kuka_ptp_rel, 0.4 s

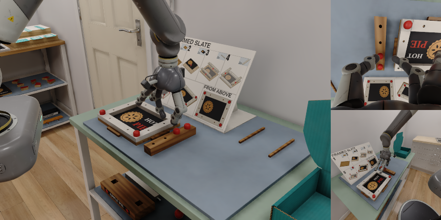R joints -2 36 26 108 -32 47 -88, 532 213 105, -2 3 -100, -41 91 4, 32, tips 0 -29 176, 30 124 157, 0 26 178, -30 124 157. Torso joints 777. Base. Camera 298 -665 563, 22 87 -43, 96 -27 -4

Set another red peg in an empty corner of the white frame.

PTP_REL {A1 0.27, A2 3.44, A3 -1.13, A4 -2.63, A5 -0.83, A6 -1.10, A7 -0.71}
GRIP(32.5)
